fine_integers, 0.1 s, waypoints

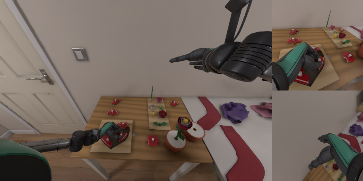R 517 -64 456, 63 67 -39, 71 -70 -6, 96, tips 15 -12 123, 21 106 124, 4 106 125, -13 107 122, -28 104 102. L 345 189 51, 13 -68 -73, -98 -18 0, 3, tips 15 -33 124, 16 -58 126, 7 -44 66, -10 -41 59, -22 -41 54. Camera 112 23 581, 76 21 -61, 26 -97 -2
51682,-6388,45645,-21234,-8396,-13659,9600,1496,-1202,12307,2111,10563,12425,396,10632,12533,-1254,10666,12163,-2814,10435,10223,34479,18878,5107,19593,-16293,7817,297,1512,-3280,12430,1575,-5766,12595,665,-4389,6602,-1031,-4130,5945,-2171,-4099,5356

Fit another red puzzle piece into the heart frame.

51647,-6375,45690,-21226,-8398,-13671,9600,1492,-1200,12307,2112,10562,12425,393,10631,12533,-1256,10666,12164,-2816,10434,10224,34459,18893,5140,19650,-16239,7825,0,1531,-3827,12237,1701,-5203,12387,658,-4392,6595,-1053,-4152,5936,-2021,-3909,5499
